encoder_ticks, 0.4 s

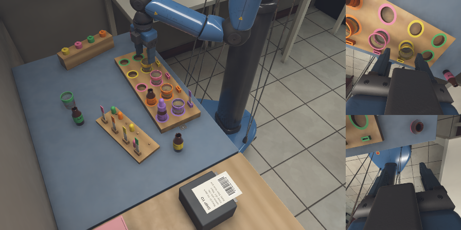R joints -11 -26 138 0 -112 2, 262 -181 143, 0 0 -100, 16 -99 0, 75. L joints -32 -3 113 -1 -109 55, 362 40 108, 2 0 -100, 38 -92 1, 62. Torso joints 801. Base. Camera 555 880 792, -22 -60 -77, -94 34 0
1925,1756,3616,2049,773,2066,75,1681,2011,3330,2040,813,2670,62,801,0,0,2048

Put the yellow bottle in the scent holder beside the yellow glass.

1926,1756,3616,2049,774,2065,75,1825,1944,3451,2002,819,2399,58,801,0,0,2048
